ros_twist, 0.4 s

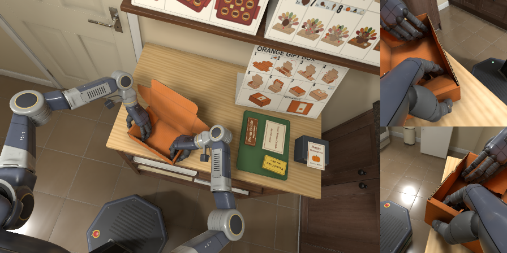R 467 -80 943, -43 1 -90, -11 99 7, 2, tips 23 40 123, 26 59 126, 4 55 124, -12 53 120, -28 52 109. L 476 143 951, -42 12 -90, 7 99 11, 56, tips 14 -34 123, 21 -105 124, 4 -106 125, -13 -107 121, -29 -104 102. Base. Camera 269 -149 1876, 35 9 -93, 47 -88 9

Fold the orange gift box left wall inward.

right_twist: {linear: {x: 0.000, y: 0.001, z: 0.000}, angular: {x: 0.00, y: 0.00, z: 0.00}}
right_gripper: {position: 0.000}
right_thumb: {thumb_x: 0.000, thumb_y: 0.000, thumb_z: 0.000}
right_index: {index_x: 0.000, index_y: 0.000, index_z: 0.000}
right_middle: {middle_x: 0.000, middle_y: 0.000, middle_z: 0.000}
right_ring: {ring_x: 0.000, ring_y: 0.000, ring_z: 0.000}
right_little: {little_x: 0.000, little_y: 0.000, little_z: 0.000}
left_twist: {linear: {x: 0.000, y: 0.002, z: 0.000}, angular: {x: 0.00, y: 0.00, z: 0.00}}
left_gripper: {position: 0.019}
left_thumb: {thumb_x: 0.002, thumb_y: -0.022, thumb_z: -0.006}
left_index: {index_x: 0.007, index_y: 0.045, index_z: 0.008}
left_middle: {middle_x: -0.001, middle_y: 0.018, middle_z: 0.002}
left_ring: {ring_x: -0.001, ring_y: 0.021, ring_z: 0.005}
left_little: {little_x: -0.011, little_y: 0.047, little_z: 0.018}
cmd_vel: {linear: {x: 0.000, y: 0.000}, angular: {z: 0.000}}
